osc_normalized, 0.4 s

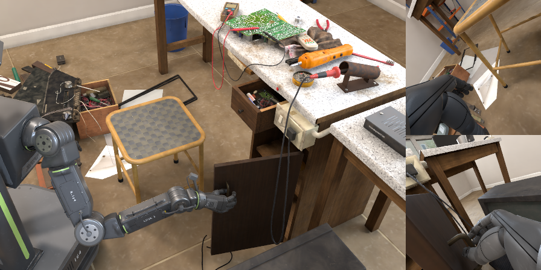R 248 -734 470, 87 -28 -40, -30 -95 0, 14, tips 13 26 105, 18 52 106, 3 53 105, -10 53 102, -23 54 92. L 346 -33 337, 0 0 -100, -100 0 0, 81, tips 13 10 103, 18 -89 104, 3 -90 105, -11 -90 102, -24 -88 86. Camera -716 -930 1627, 71 22 -67, 30 -95 1

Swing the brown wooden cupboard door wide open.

[-0.147, -0.114, 0.000, 0.000, 0.001, -0.045, 0.45, 0.000, -0.018, 0.001, 0.005, 0.014, 0.002, -0.001, 0.018, 0.001, 0.000, 0.015, 0.002, -0.001, 0.031, 0.001, -0.001, -0.001, 0.002, 0.000, 0.000, 0.000, -1.00, 0.000, 0.000, 0.000, 0.000, 0.000, 0.000, 0.000, 0.000, 0.000, 0.000, 0.000, 0.000, 0.000, 0.000, 0.000]
